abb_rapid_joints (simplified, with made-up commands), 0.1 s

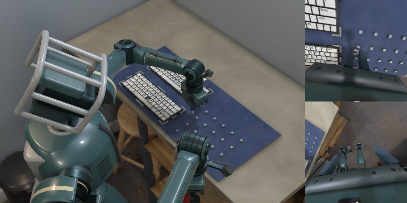R joints 120 41 -95 108 -63 97 -111, 390 -146 289, 0 0 -100, 0 -100 0, 110. L joints 35 68 -36 112 74 -98 68, 397 367 62, 1 0 -100, 57 -82 0, 15. Torso joints 372. Base. Camera 385 -846 1395, -8 68 -72, 100 4 -7
T_ROB_R: MoveAbsJ [120.3,40.7,-94.7,108.4,-63.3,97.0,-111.4], v10, fine, tool0;
T_ROB_R: g_MoveTo 110.0;
T_ROB_L: MoveAbsJ [35.3,68.3,-35.7,111.5,73.8,-97.7,67.7], v10, fine, tool0;
T_ROB_L: g_MoveTo 15.1;
Set_torso [372.0];
Set_base [0.0,0.0,0.0];

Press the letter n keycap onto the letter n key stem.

T_ROB_R: MoveAbsJ [120.3,40.7,-94.7,108.5,-63.4,97.0,-111.5], v10, fine, tool0;
T_ROB_L: MoveAbsJ [24.5,87.8,-35.1,119.9,83.0,-81.9,68.0], v800, fine, tool0;
T_ROB_L: g_MoveTo 11.4;
Set_base [-0.1,0.0,0.0];
